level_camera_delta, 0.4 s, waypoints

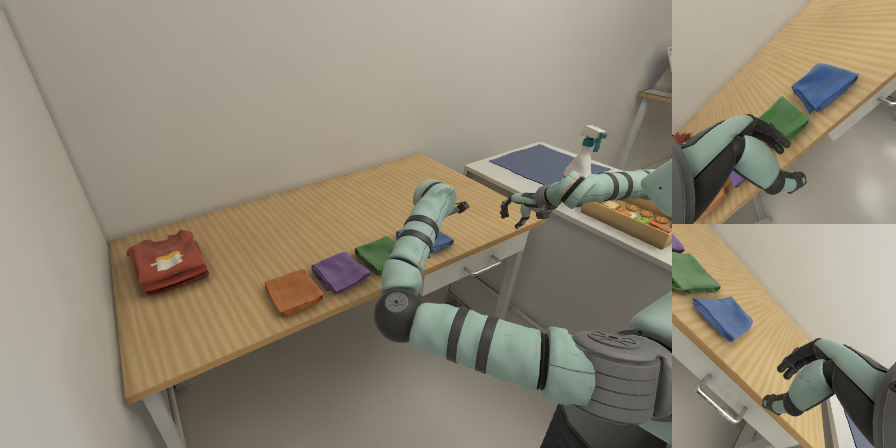R 474 619 937, -10 98 18, -48 -21 85, 34, tips 13 16 105, 17 63 105, 3 62 105. L 194 615 803, 19 97 -12, 48 -20 -85, 38, tips 13 -14 104, 17 -64 105, 4 -65 105. Base. Camera 1523, -2 55 84, 100 4 0

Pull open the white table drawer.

R500501501500500500499t500500500i500500500m500501500 L500501501500500500499t500500500i500500500m500500500 B438493501
